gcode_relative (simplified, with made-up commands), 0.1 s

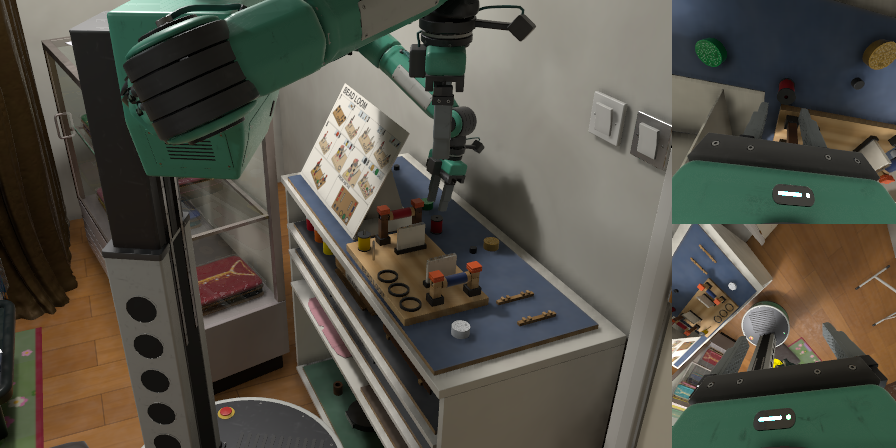R 468 -305 559, 0 0 -100, 0 -100 0, 110. L 472 386 98, -18 -10 -98, 50 -87 0, 46. Base. Camera 460 -1191 911, -13 86 -49, 99 14 -2

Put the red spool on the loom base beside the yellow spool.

T1 G91 G1 X-0.2 Y-0.3 Z0.0
T2 G91 G1 X0.4 Y-0.4 Z-3.6 A-0.2 B0.2 C0.0 S46.1
